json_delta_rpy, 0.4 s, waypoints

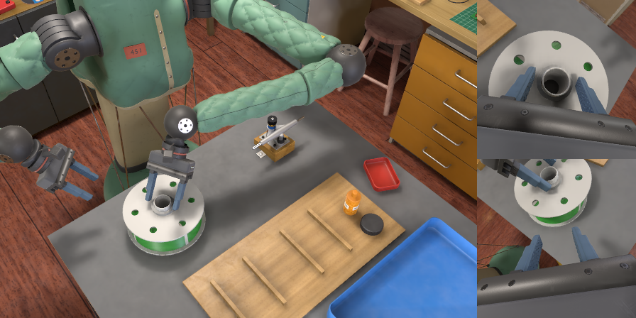R 530 -355 141, 41 56 -72, 81 -59 0, 51. L 638 -209 97, 40 -55 -73, -81 -59 0, 68. Camera 1379 -436 1168, -54 34 -77, 53 85 0

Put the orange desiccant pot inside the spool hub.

{"right": {"position": {"x": -0.1, "y": 0.0, "z": 0.1}}, "left": {"position": {"x": 24.8, "y": 45.3, "z": 41.4}, "rotation": {"roll": 0.1, "pitch": 0.1, "yaw": 4.7}}}
